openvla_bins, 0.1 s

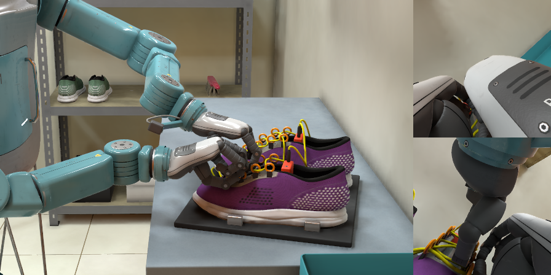R 67 75 1262, 80 56 22, 59 -68 -43, 0, tips 18 38 106, 20 51 108, 7 44 68. L 72 70 1287, 36 93 7, -89 32 33, 0, tips 18 -36 107, 20 -53 108, 6 -45 64. Base. Camera 555, 1 -95 -31

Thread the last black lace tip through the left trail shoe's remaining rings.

128 128 128 128 128 128 0 128 128 128 128 128 128 128 128 128 128 128 128 128 128 128 16 128 130 129 128 126 129 128 127 128 128 128 128
